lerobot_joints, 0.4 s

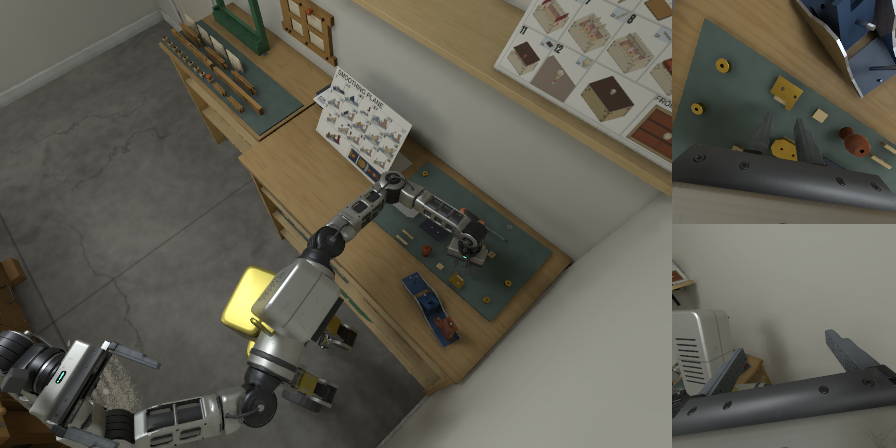R joints 58 145 47 70 -38 115 -159, -39 -273 683, 97 6 -24, 8 -99 7, 110. L joints 63 70 -63 93 -96 87 -76, 449 401 86, 7 -7 -100, -99 11 -7, 30. Torso joints 435. Base. Camera 314 -164 1321, -23 41 -88, 93 37 -7
{"right_j1.pos": 58.3, "right_j2.pos": 145.5, "right_j3.pos": 47.4, "right_j4.pos": 70.1, "right_j5.pos": -37.9, "right_j6.pos": 115.3, "right_j7.pos": -158.5, "right_grip.pos": 100, "left_j1.pos": 63.2, "left_j2.pos": 70.3, "left_j3.pos": -62.6, "left_j4.pos": 92.9, "left_j5.pos": -96.1, "left_j6.pos": 87.4, "left_j7.pos": -76.1, "left_grip.pos": 27, "t1.pos": 435.0, "forward.pos": 0.0, "left.pos": 0.0, "turn_left.pos": 0.0}

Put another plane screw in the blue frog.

{"right_j1.pos": 58.6, "right_j2.pos": 145.2, "right_j3.pos": 47.4, "right_j4.pos": 70.6, "right_j5.pos": -37.9, "right_j6.pos": 115.2, "right_j7.pos": -158.3, "right_grip.pos": 100, "left_j1.pos": 68.3, "left_j2.pos": 67.9, "left_j3.pos": -65.3, "left_j4.pos": 68.7, "left_j5.pos": -98.2, "left_j6.pos": 90.6, "left_j7.pos": -132.5, "left_grip.pos": 27, "t1.pos": 436.8, "forward.pos": 0.0, "left.pos": 0.0, "turn_left.pos": 0.0}
